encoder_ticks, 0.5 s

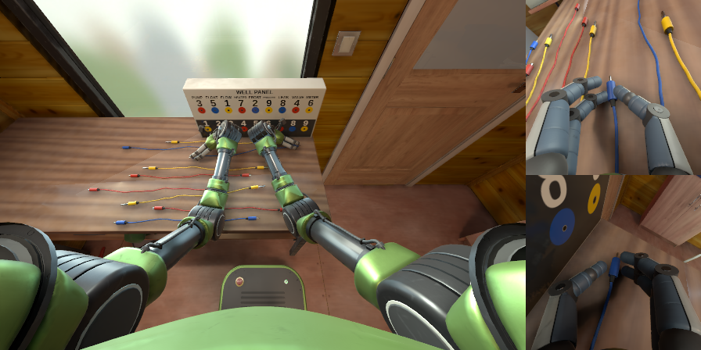R joints -24 34 74 -39 -78 147, 699 -148 20, 13 -83 -54, -85 -38 38, 19, tips 0 -18 145, 12 18 147, -12 18 147. L joints -10 29 83 -44 -87 153, 632 309 17, -23 81 -54, 92 1 -38, 10, tips 0 9 145, 12 -24 146, -12 -13 147. Torso joints 445. Base. Head 0 56. Camera 102 0 639, 56 0 -83, 0 -100 0
1780,2435,2892,1602,1158,3725,19,0,-18,145,12,18,147,-12,18,147,1935,2373,2990,1553,1053,3787,10,0,9,145,12,-24,146,-12,-13,147,445,0,0,2048,2049,2687

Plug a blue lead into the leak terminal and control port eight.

1781,2435,2887,1606,1160,3726,0,0,1,141,12,24,147,-12,2,143,1937,2369,2991,1554,1053,3789,0,0,-2,140,12,-24,146,-12,6,140,444,0,0,2048,2048,2687
